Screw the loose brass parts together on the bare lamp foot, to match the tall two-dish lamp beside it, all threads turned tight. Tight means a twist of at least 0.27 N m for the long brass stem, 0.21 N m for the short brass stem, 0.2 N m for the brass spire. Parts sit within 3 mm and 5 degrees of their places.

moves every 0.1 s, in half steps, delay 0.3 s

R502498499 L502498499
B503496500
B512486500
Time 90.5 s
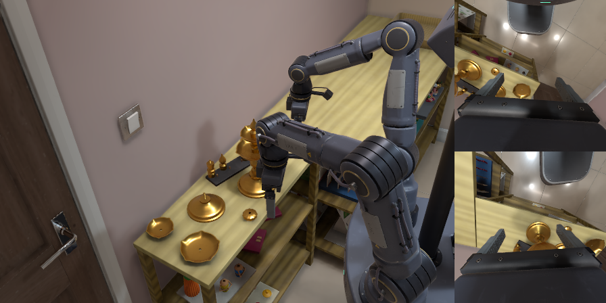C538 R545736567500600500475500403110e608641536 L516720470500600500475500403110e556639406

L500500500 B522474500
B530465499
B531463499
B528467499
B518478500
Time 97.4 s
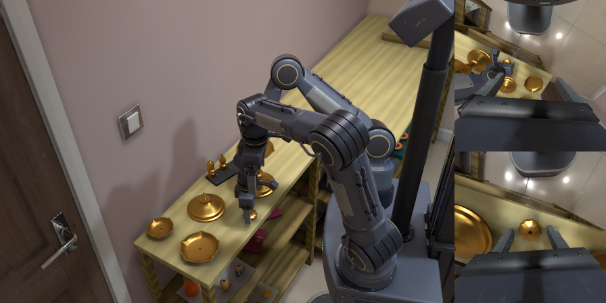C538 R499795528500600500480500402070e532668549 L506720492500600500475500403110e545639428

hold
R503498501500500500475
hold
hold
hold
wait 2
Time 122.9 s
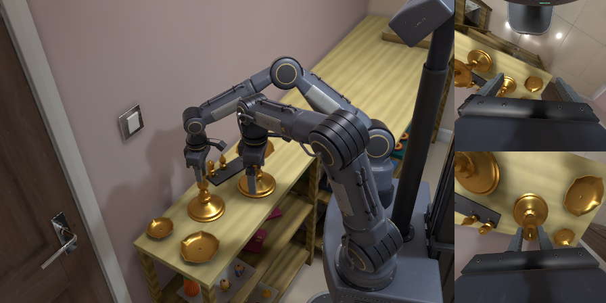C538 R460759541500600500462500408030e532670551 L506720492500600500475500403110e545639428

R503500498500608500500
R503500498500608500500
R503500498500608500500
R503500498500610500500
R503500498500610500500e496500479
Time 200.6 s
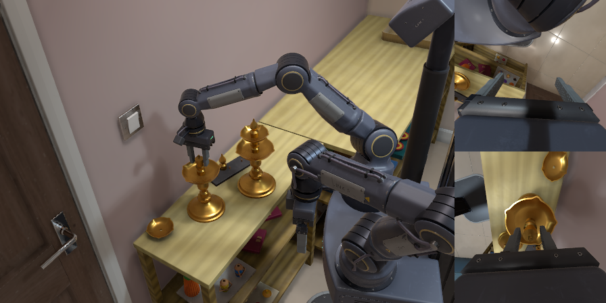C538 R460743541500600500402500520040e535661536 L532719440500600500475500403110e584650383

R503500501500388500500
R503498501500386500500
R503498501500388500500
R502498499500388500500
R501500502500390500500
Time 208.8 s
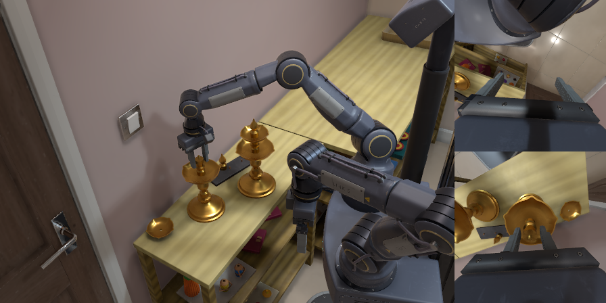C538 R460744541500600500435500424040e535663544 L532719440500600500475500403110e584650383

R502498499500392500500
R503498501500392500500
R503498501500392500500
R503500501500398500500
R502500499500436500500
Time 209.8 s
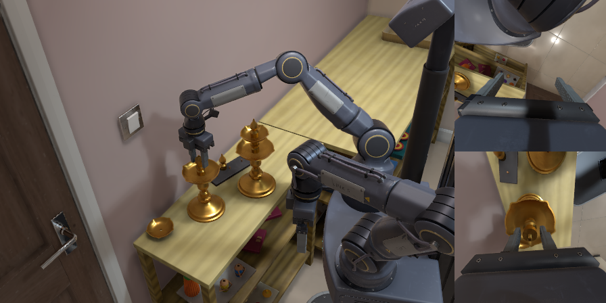C538 R460744541500600500577500437040e535666552 L532719440500600500475500403110e584651383

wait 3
R503498501500500500460
hold
hold
R501498502
hold
hold
R503498501500524500500
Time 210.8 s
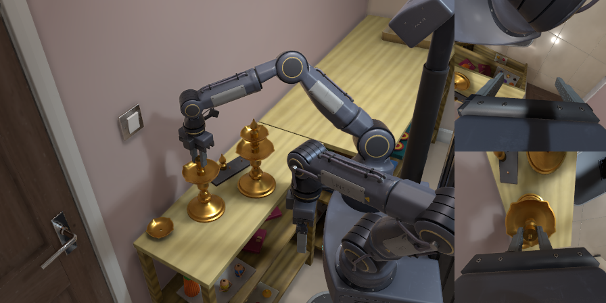C538 R460744541500600500577500436028e535666552 L532719440500600500475500403110e584651383

R503498501500566500500
R503498501500598500500
R503498501500608500500
R503498501500610500500
R503498501500610500500
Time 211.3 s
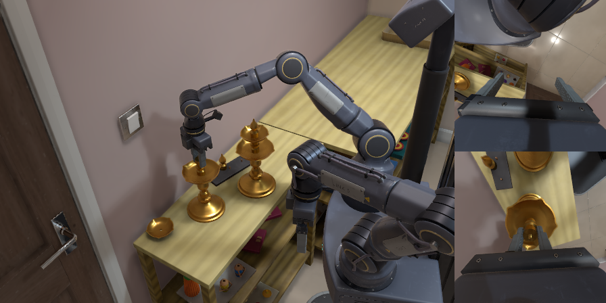C538 R460744541500600500545500411028e535665550 L532719440500600500475500403110e584651383

R503500501500606500500
R503500501500608500500
R503502501500608500500e499496484
R503504501500610500500
R503506501500610500500
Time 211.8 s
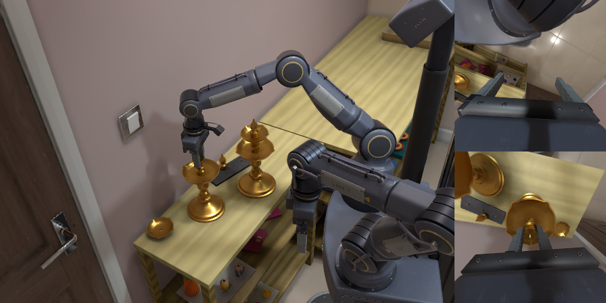C538 R460744541500600500449500414028e535663544 L532719440500600500475500403110e584650383

R503506501500610500500
R503508501500610500500
R503510501500610500500
R503512501500610500500
R503514501500608500500
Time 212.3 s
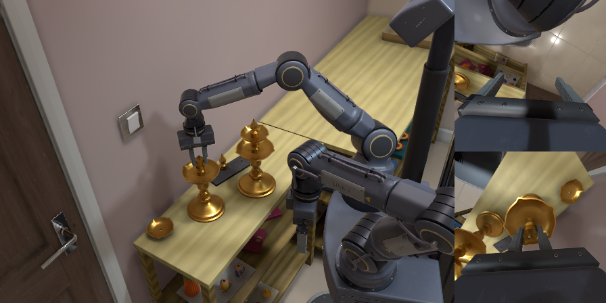C538 R460744541500600500400500497028e535662538 L532719440500600500475500403110e584650383

R503514501500586500500
R503514501502544499500
hold
hold
R504506502500502500512
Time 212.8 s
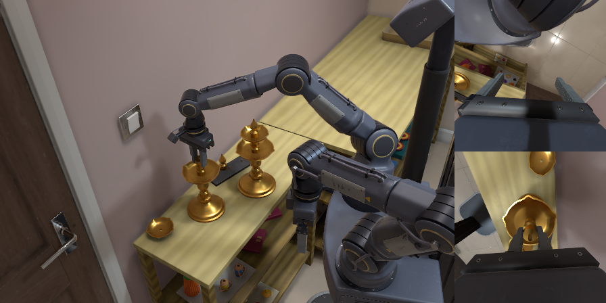C538 R460744541500600500426500567028e534662533 L532719440500600500475500403110e584650383

R504500502
hold
R503496501
R503486501
R503470501
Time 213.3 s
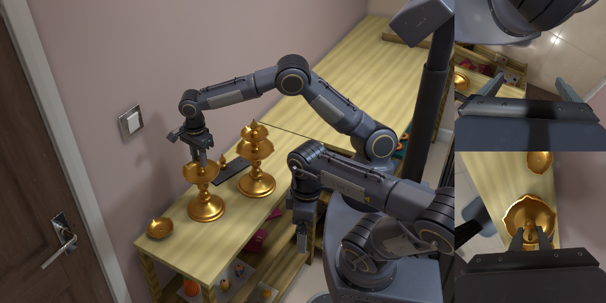C538 R460744541500600500427500568033e535661533 L532719440500600500475500403110e584650383

R503454501500498500500
R502446499499492498500
R498458494498480497500
R495480489497468495500
R493496486497464495500
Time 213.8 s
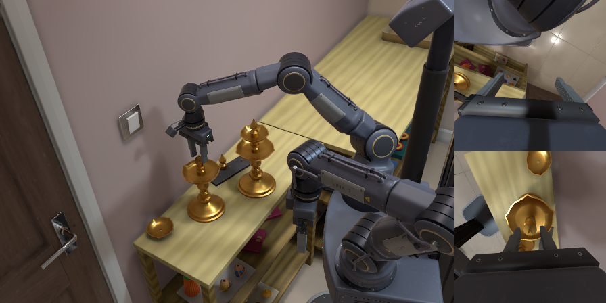C538 R460736541500600500426500567040e536660533 L532719440500600500475500403110e584650383

R492502484497462495500
R492504481497460495500
R493504483497462495500
R493506483498462494500
R495508484498462494500
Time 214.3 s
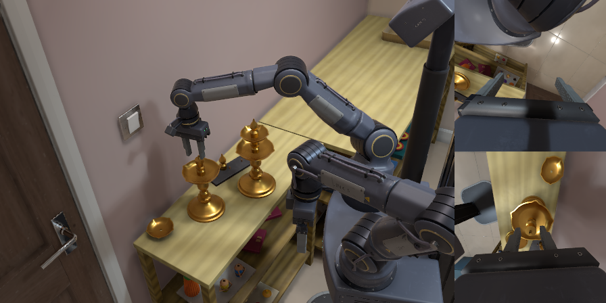C538 R458734538505600498410505543040e533663533 L532719440500600500475500403110e584650383

R493508483498462494500
R493508483498462494500
R495508482501462494500
R496508483501462494500
R496508483500462493500
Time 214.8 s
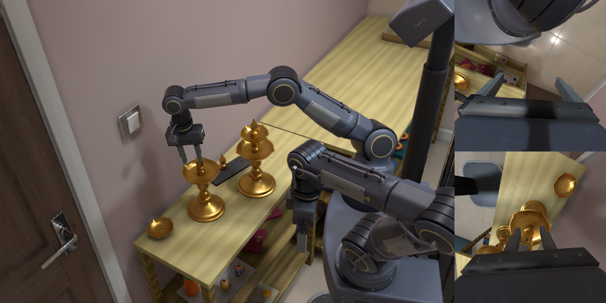C538 R455736533512599499401512506040e527671532 L532719440500600500475500403110e584650383

R495508484500462493500
R496510483501462494500
R498508482502462496500
R498508482502462496500
R498508482503462493500
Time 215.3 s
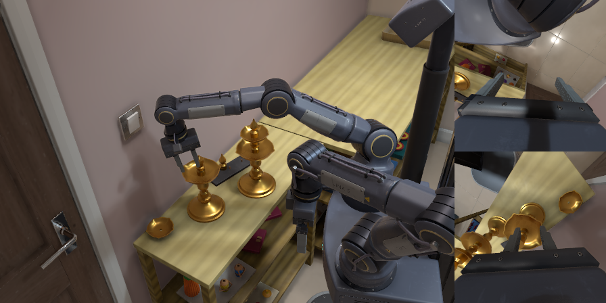C538 R454738529517598504405517474040e523677529 L532719440500600500475500403110e584650383

R498512482503462493500
R500512481504462495500
R501512483504462495500
R501512483504462495500
R499514484505462497500
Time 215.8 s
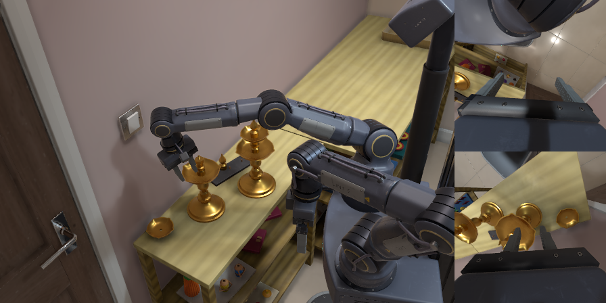C538 R452741523519597515423524440040e520683522 L532719440500600500475500403110e584650383

R498514482505464497500
R496516483505462497500
R496518486503462498500
R496520486505462497500
R496522486506462498500
